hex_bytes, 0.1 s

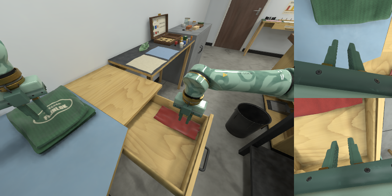R 164 399 287, 1 100 -2, 84 -2 -54, 22. L -356 287 230, 0 100 0, 77 0 64, 22. Base. Head -3 43. Camera 1298, 0 68 73, 100 0 0

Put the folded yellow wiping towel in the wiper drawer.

7FC8017FE800800800CD57FD7FC7FF800800800CC06EE86A822800800
